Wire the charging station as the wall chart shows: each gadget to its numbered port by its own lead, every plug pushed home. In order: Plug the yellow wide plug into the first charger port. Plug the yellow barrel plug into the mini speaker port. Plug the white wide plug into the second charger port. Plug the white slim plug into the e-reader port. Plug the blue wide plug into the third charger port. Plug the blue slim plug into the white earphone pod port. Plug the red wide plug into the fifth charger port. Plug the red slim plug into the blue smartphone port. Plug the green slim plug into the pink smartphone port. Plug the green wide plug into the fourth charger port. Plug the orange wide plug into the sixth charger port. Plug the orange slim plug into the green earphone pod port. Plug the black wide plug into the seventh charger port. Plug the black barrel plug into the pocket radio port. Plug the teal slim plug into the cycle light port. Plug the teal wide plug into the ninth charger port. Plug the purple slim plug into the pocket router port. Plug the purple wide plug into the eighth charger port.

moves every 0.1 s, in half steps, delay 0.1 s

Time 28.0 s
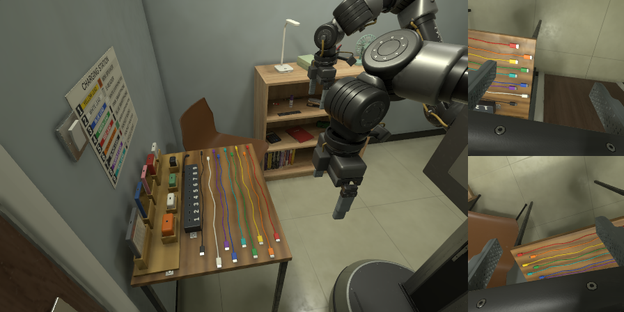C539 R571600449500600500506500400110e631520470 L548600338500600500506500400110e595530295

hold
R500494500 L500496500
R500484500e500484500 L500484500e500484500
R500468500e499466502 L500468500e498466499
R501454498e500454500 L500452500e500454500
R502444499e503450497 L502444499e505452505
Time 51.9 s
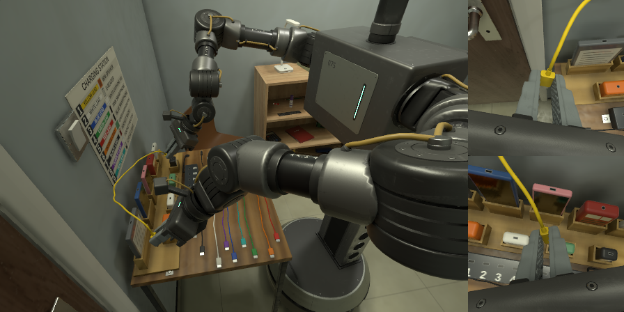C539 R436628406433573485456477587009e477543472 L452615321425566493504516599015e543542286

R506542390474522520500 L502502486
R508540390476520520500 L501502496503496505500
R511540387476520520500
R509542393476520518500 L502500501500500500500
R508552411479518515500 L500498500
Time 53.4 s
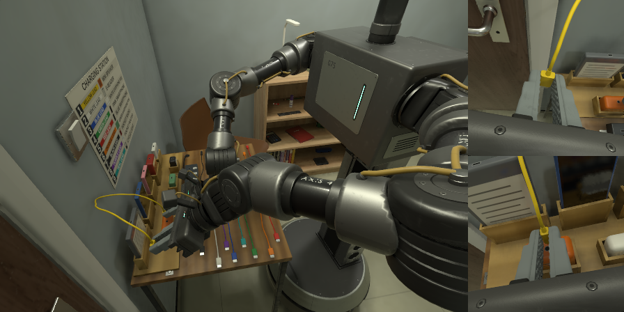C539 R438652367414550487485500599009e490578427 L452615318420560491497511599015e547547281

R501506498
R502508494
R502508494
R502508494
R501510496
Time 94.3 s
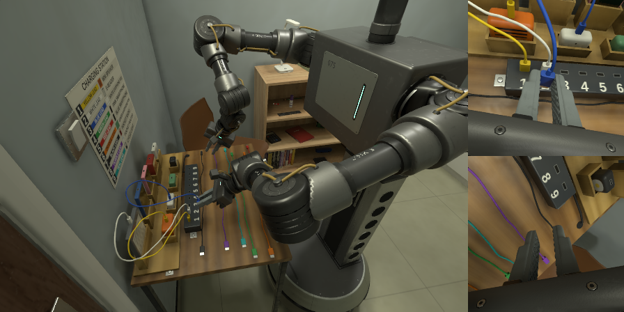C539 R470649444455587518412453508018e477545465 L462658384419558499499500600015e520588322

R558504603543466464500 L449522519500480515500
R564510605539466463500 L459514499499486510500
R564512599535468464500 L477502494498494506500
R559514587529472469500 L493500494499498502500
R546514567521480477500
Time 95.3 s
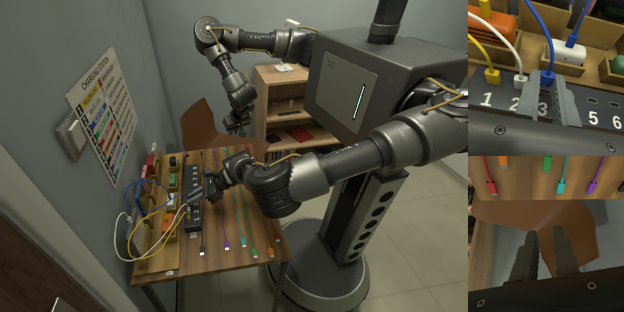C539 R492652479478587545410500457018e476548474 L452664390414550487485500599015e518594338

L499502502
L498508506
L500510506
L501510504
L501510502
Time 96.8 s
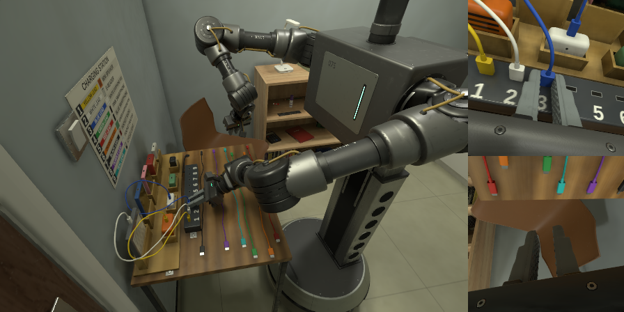C539 R492652479478587545410499457018e476548474 L451669391413548487484500599015e518596342

L498502499499500496500
hold
hold
hold
hold
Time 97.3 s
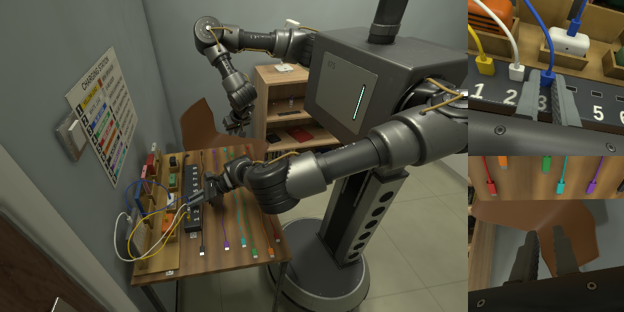C539 R492652479478587545410500457018e476548474 L451669391414549486484500599015e518596342

L501502498501500498510
L501502498501500498507
hold
hold
L508492502501506496500
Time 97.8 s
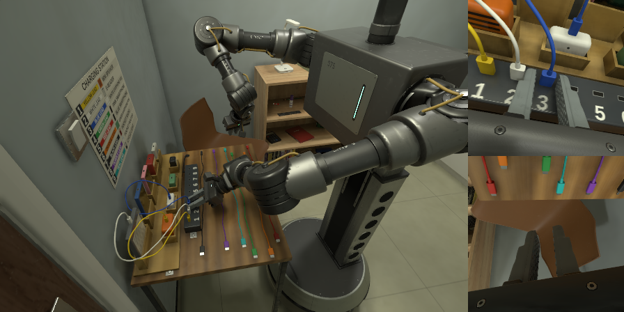C539 R492652479478587545410500457018e476548474 L451670391414550486484500599022e518596342

L524482505501518488500
L542468505501526482500
L558456508501528482500
L576454511496530476500
L591464515488538468500e504474457
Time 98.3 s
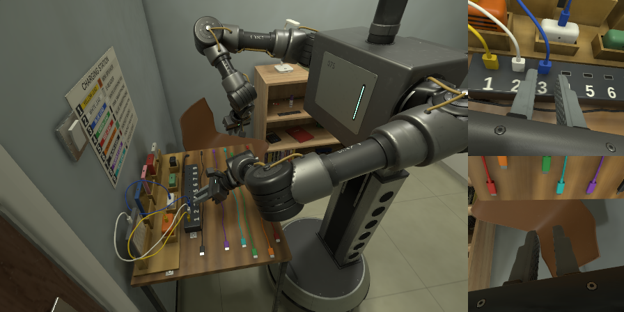C539 R492652479478587545410500457018e476548474 L459664392419559500500500600022e518589332

L603470512482544460500e497462472
L607476505479544457500e491448489
L615480490475542454500e489442495
L619480475474540453500e487418501
L621480459472538453500e489402503
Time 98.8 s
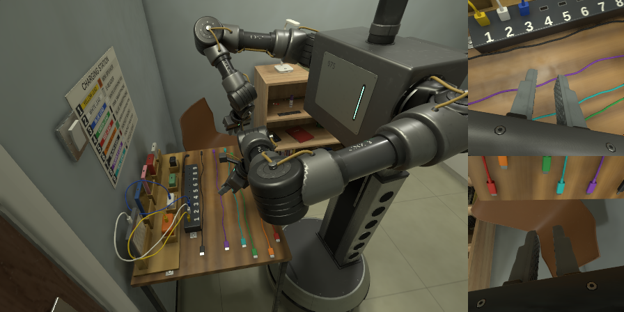C539 R492652479478587545410500457018e476548474 L485656394446583515537508592022e517579325

L621480446470536452500e492396508
L615484437469532454500e498410508
L609484429470530458500e502418507
R501500490 L605488419470528458500e505436505
R505500474 L601490412468526460500e503454503
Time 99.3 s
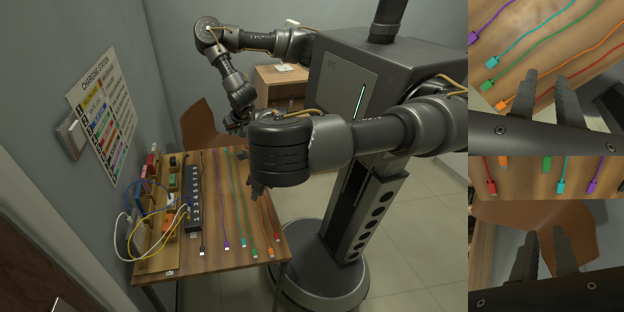C539 R492652479478587545410500457018e476548474 L515651380485599502567509573022e516556326

R507500454 L597494406467524462500e503458519
R510498434 L592498401467524464500e500468521
R511498424 L584500399465524468500
R511500424 L576504399465524469500
R510500434 L564508412470522475500
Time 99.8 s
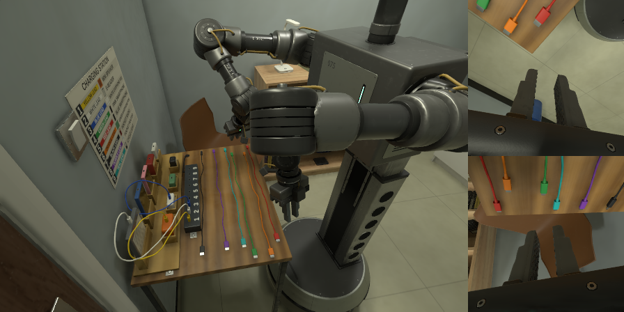C539 R493652469478587545410500457018e477548461 L537650359511597477582504557022e517547328

R508500450e514492450 L546508432476516481500e492520521
R504500470e513488462 L529506456484510489500e494508521
R503500488e507490481 Le496500513
L503500497
hold
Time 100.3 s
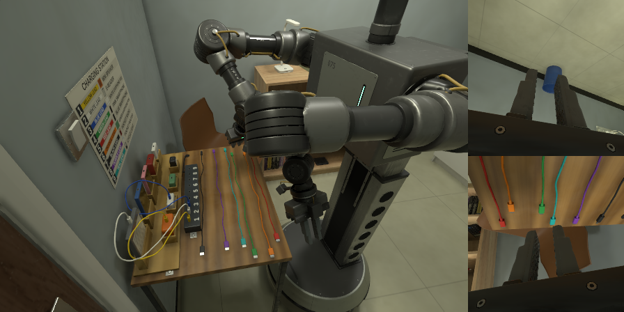C539 R495652456478586545410500457018e480547449 L550652341521587455590500543022e515551332

L500500500
B500500498
B500500492
B500500484
R499500502 B500500474
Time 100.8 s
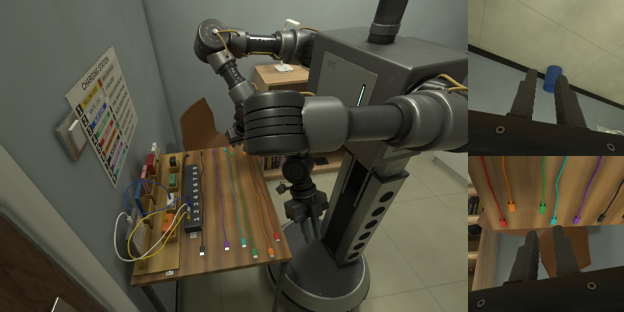C539 R496652456479587545409500458018e480546450 L549652341521587455590500543022e514551333

B500500466
B500500457
R501500502 L499500502500502500500 B500500449
R501500502 B500500443
B500500437
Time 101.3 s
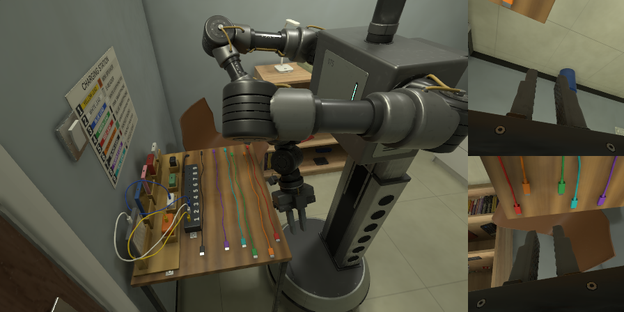C539 R502652471485587548405500470018e486546467 L539652349515587453595500530022e504551346

L499498502 B500500432
B500500425
B500500421
R501500502 B500500418
B500500416
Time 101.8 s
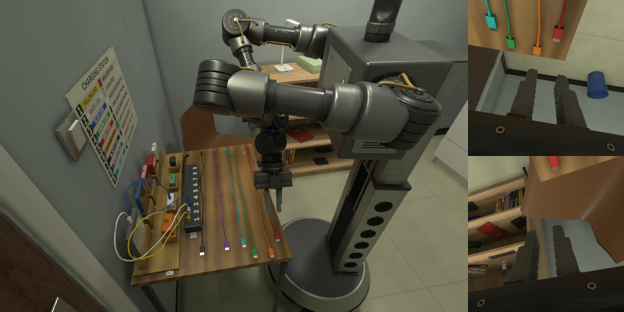C539 R518652495497587550400500495018e501546495 L524652369502587450600500504022e489551374

B500500415
B500500414
B500500417
B500500416
B500500420
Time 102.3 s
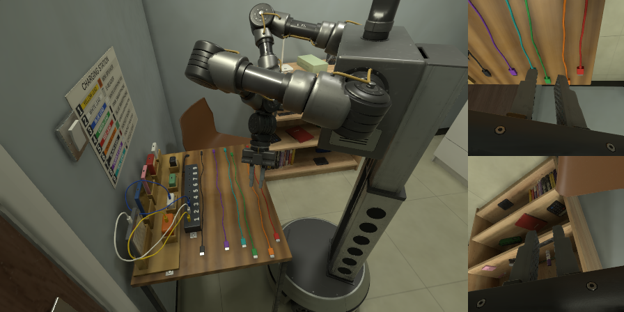C539 R543652517511587549403500523018e530546524 L513652393488587452597500477022e480551412

B500500423
B500500428
B500500431
B500500437
B500500446
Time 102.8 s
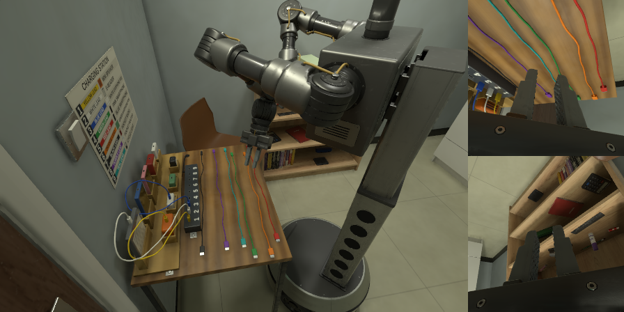C539 R575652531526587543414500552018e561546540 L509652422474587458585500448022e483551447

B500500453
R499500498 B500500461
B500500468
L499500498 B500500477
R498498499 B500500487
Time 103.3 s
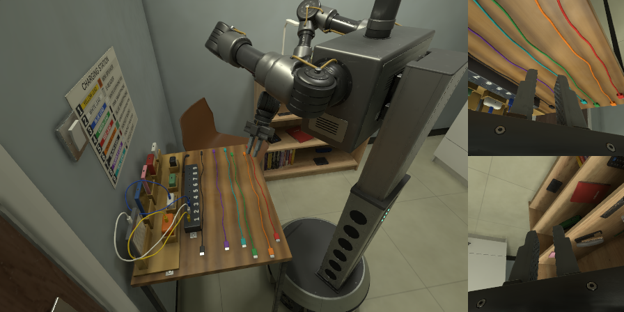C539 R594652534532587538424500565018e582547546 L511652438467587462576500435022e489551466

R496498499 B501500495
L499502498 B503500499
R498500499 B506500500
hold
B502500505
